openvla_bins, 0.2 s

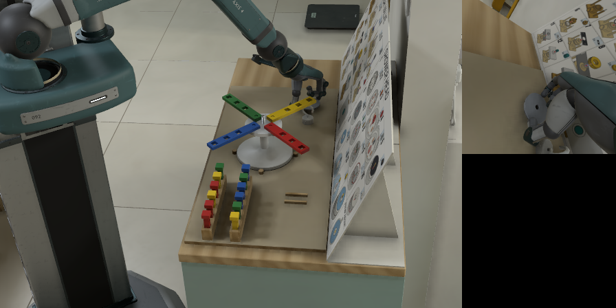R 208 -130 1928, 11 86 49, 83 -36 43, 32, tips 16 14 109, 16 79 108, 7 44 67. Base. Camera 1061, -6 -81 -59

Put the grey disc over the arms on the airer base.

127 118 121 128 128 128 45 128 129 128 128 128 128 128 128 128 128 128 128
